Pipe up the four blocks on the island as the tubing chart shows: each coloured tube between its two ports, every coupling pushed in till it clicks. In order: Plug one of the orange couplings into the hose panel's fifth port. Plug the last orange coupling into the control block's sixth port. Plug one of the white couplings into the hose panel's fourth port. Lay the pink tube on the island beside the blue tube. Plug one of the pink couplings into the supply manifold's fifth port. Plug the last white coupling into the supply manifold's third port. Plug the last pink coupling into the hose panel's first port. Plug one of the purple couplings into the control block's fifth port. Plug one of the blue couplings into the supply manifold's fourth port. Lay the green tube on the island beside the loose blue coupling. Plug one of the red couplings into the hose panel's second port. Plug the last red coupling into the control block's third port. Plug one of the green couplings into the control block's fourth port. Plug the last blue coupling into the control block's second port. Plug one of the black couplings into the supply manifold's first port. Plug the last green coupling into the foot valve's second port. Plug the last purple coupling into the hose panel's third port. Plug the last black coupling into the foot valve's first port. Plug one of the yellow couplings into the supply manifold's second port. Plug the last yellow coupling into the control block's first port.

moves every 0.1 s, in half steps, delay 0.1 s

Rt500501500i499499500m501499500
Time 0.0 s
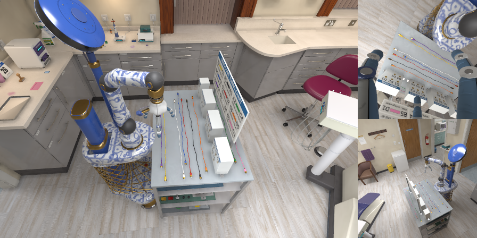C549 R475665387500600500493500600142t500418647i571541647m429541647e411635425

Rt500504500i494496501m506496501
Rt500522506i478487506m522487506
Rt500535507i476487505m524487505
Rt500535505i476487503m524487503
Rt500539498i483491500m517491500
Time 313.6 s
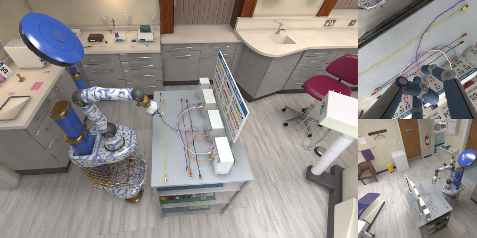C549 R465712441534591525574458553026t500528602i515509647m485508647e363664428

B492477514
R499500498 B490473516
B488469519
B487466521
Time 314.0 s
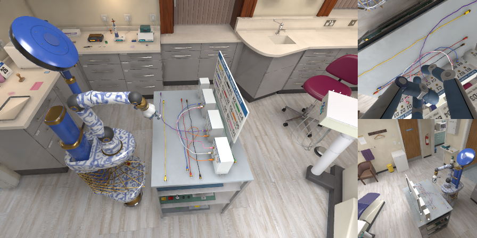C549 R461712435533591526571458556026t500528603i515509647m485508647e360664418

B487462522
B486459524
B484456526
B483454527
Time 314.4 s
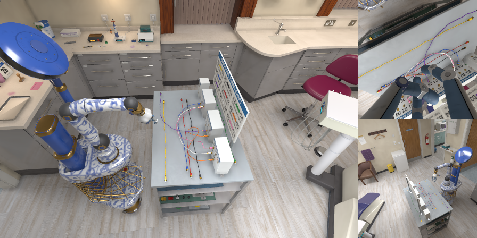C549 R456712423531591529566458562026t500528602i515509647m485508647e356664397

B483453528
B483451529
B482450530
B482448531
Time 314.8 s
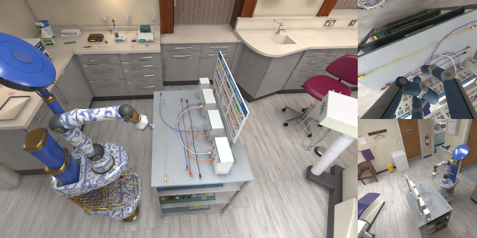C549 R451712412529591531562458567026t500528603i515509647m485508647e354664381

B481448531
B482448531
B482448531
B482450529
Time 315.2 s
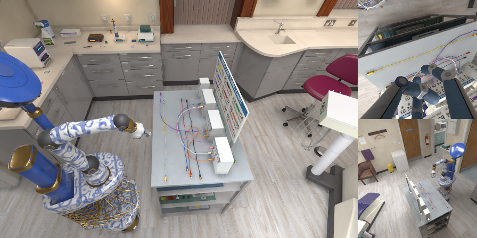C549 R447712397526591533555458572026t500528602i515509647m485508647e353664358

B482451529
B483452529
B484454527
B484456526
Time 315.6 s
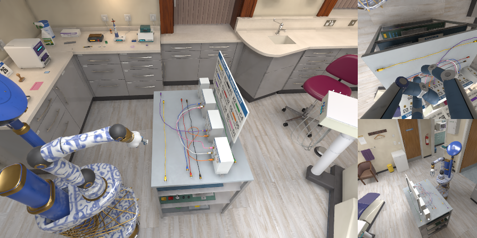C549 R445712384523591536549458576026t500528603i515509647m485508647e355664336

B485459524
B486462523
B487466521
B489469518
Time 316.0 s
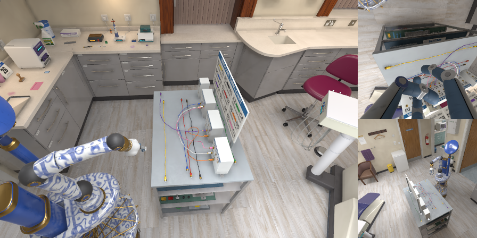C549 R443712372520591537543458580026t500528602i515509647m485508647e357664317

B490472516
B491476514
B492480512
B494485509
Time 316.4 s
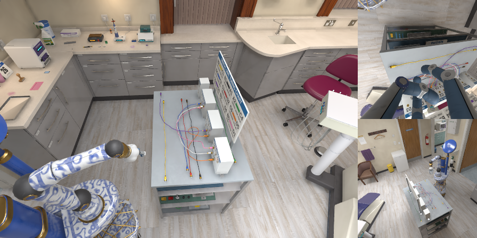C549 R443712365518591538539458582026t500528602i515509647m485508647e359664305

B496490506
B498493504
hold
B500495503
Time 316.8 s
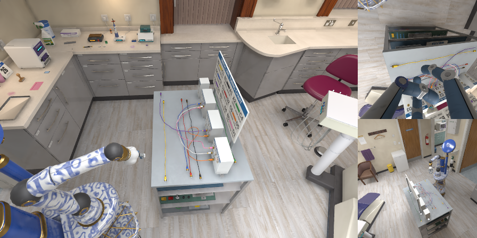C549 R443712362518591538538458582026t500528603i515509647m485508647e361664300

B501489505
B502481508
B503473512
B504466515
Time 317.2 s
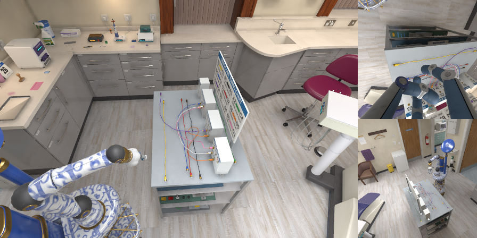C549 R446712359517591539537458583026t500528602i515509647m485508647e364664296

B505460518
B506455520
B506449523
B506445525
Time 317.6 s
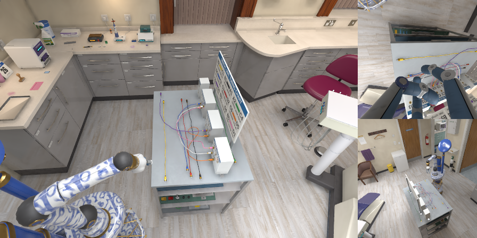C549 R454712350515591539532458585026t500528603i515509647m485508647e375664284

B507440527
B508438527
B508437528
B508436529
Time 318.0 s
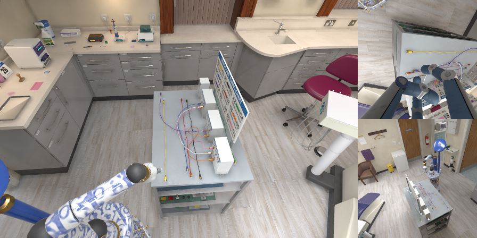C549 R467712339512591541525458587026t500528602i515509647m485508647e393664267

B507436528
B507437528
B508439527
B508442526
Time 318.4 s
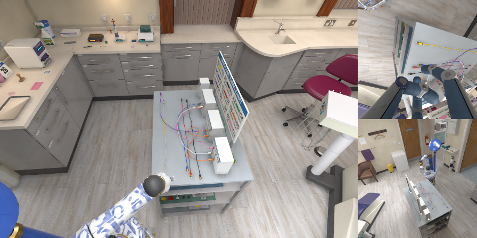C549 R484712327508591542517458589026t500528602i515509647m485508647e419664246

B506445525
B505450523
B505455520
B505461517
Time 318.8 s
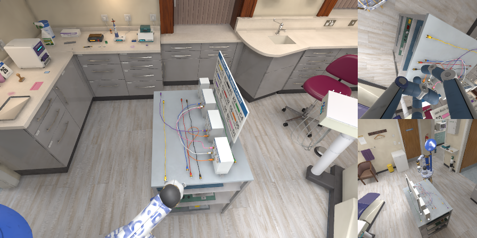C549 R497712319505591542511458590026t500528602i515509647m485508647e438664234

B504468514
B503475511
B502482508
B501489505
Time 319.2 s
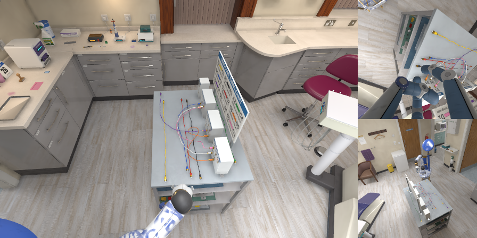C549 R503712315504591542508458590026t500528602i515509647m485508647e446664230

B501495502
B506495501
B514488501
B522480502
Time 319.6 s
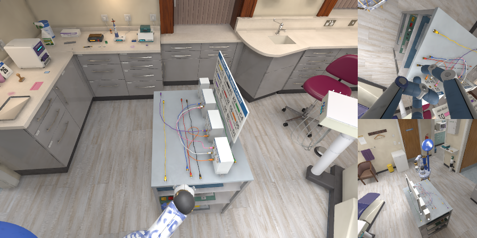C549 R507712316504591542507458590026t500528603i515509647m485508647e452664229

B530473504
B536468505
B541463505
B545459505
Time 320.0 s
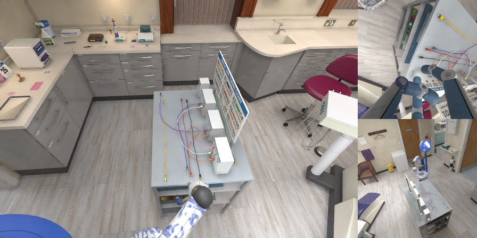C549 R523712320503591542506458590026t500528602i515509647m485508647e465664232

B548456506
B549456506
B548457506
B546458506
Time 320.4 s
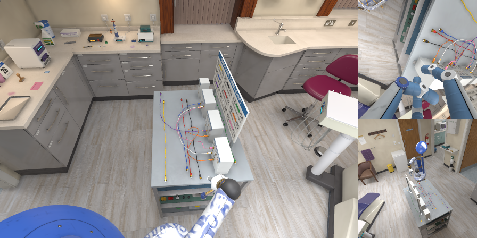C549 R548712327502591542504458591026t500528603i515509647m485508647e492664238

B541462505
B537466504
B530473503
B523479503
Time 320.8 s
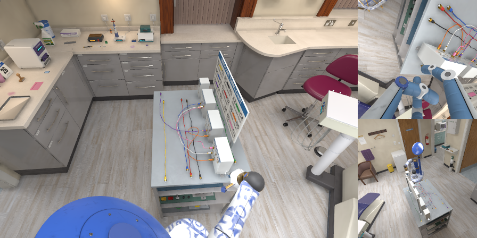C549 R569712334501591542503458591026t500528602i515509647m485508647e515664244

B514487502
R497498499
hold
hold
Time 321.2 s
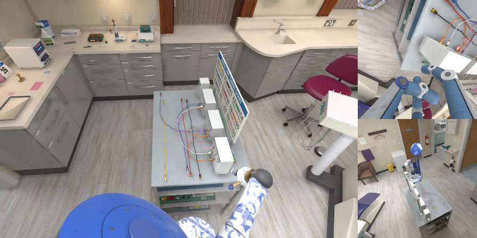C549 R576712336501591542503458591026t500528603i515509647m485508647e524664246

hold
hold
hold
hold
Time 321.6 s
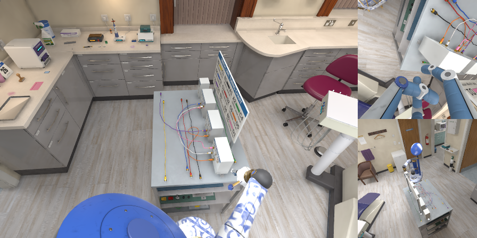C549 R575712335501591542503458591026t500528602i515509647m485508647e524664246

hold
hold
R516520514504498500500
R533540531509496500500
R549560545515494499500
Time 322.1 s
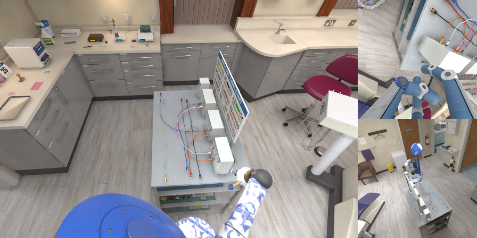C549 R577715338501590544502456590026t500528602i515509647m485508647e526664249

R556570550517494498500
R560574553520494499500
R561576557520494499500
R558576558520494499500
